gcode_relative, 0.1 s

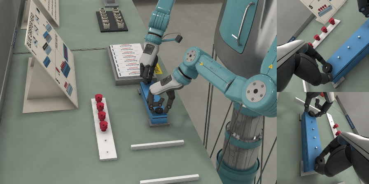R 364 -133 59, 0 0 -100, 62 79 0, 11, tips 14 28 124, 15 64 125, 6 45 62. L 364 58 57, 0 0 -100, -99 10 0, 16, tips 15 -25 124, 15 -69 125, 6 -43 74. Base. Camera 645 1084 805, -17 -82 -54, -98 18 3

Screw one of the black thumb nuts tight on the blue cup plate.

T1 G91 G1 X0.0 Y0.0 Z0.0 A0.0 B0.0 C0.0 S0.0
T2 G91 G1 X0.0 Y0.0 Z0.0 A0.0 B0.0 C0.0 S9.1
T2 M100 (index) -0.1 1.6 0.0
